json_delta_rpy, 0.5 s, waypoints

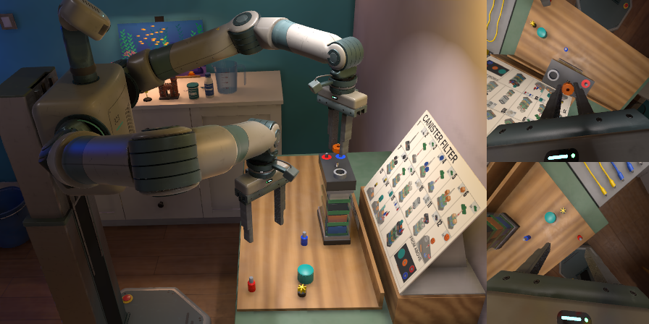R 506 -239 990, 0 0 -100, -77 -64 0, 88. L 713 -41 1098, 0 0 -100, -61 79 0, 29. Base. Camera 513 -1119 1720, -5 85 -52, 100 2 -5

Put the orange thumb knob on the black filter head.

{"right": {"position": {"x": -0.1, "y": -0.2, "z": 0.0}}, "left": {"position": {"x": -0.7, "y": 1.6, "z": -18.2}, "grip": 0.20}, "base": {"forward": 0.1, "left": 0.1, "turn_left": 0.0}}
